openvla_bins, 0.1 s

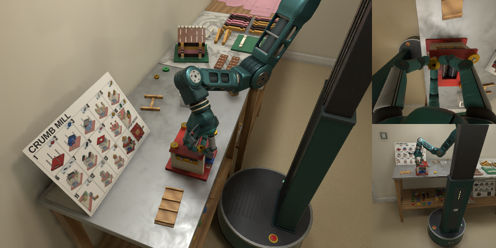R 50 77 917, 0 73 69, -62 -54 57, 21, tips 0 -19 152, 17 10 152, -15 9 152. Base. Camera 1700, 0 -72 -69

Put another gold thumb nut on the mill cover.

128 129 130 128 128 128 11 128 128 128 128 128 128 128 128 128 128 128 128
